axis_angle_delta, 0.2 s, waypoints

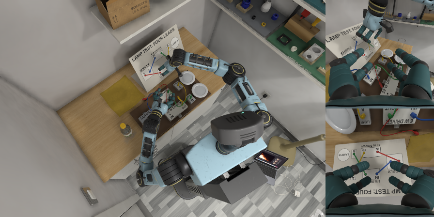R 620 -54 244, 36 7 -93, -17 98 0, 37, tips 19 -26 111, 19 27 111, -19 27 111, -19 -26 110. L 443 57 304, 64 -72 -28, -75 -67 -1, 66, tips 19 41 131, 19 -41 131, -19 -25 131, -19 26 131. Base. Camera 61 284 1260, 31 -17 -94, -47 -88 0

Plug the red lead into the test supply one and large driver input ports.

right position: 0.3 -0.2 -4.5; rotation: -0.39 0.92 0.00 0.1; gripper: 3.7; thumb: 0.0 -0.1 0.0; index: 0.0 0.1 0.0; middle: 0.0 0.0 0.0; ring: 0.0 -0.1 0.0
left position: -0.1 0.1 -0.1; rotation: 0.60 0.59 -0.53 0.1; gripper: 6.6; thumb: 0.0 -0.1 0.0; index: 0.0 0.0 0.0; middle: 0.0 -0.1 -0.1; ring: 0.0 0.0 -0.1
base: 0.0 0.0 0.0
